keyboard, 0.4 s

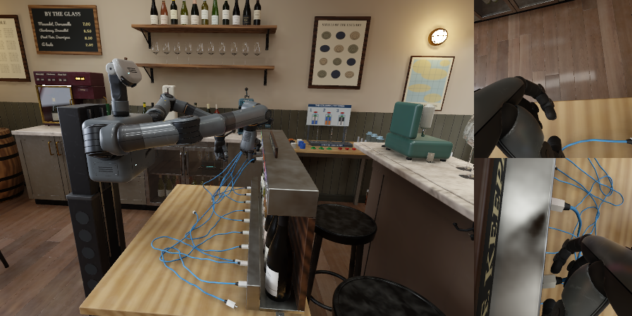R 94 314 1134, 35 73 59, -48 68 -56, 21, tips 17 21 108, 26 73 109, 6 43 75, -13 40 66. L -62 452 1475, 32 80 -50, 36 -60 -72, 11, tips 17 -27 108, 26 -66 109, 6 -44 75, -13 -40 67. Base. Camera 636, 1 28 96, 100 -2 0

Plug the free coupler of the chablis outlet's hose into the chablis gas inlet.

R> a3 r3 s3 thumb 0 0 -1 index 0 -1 0
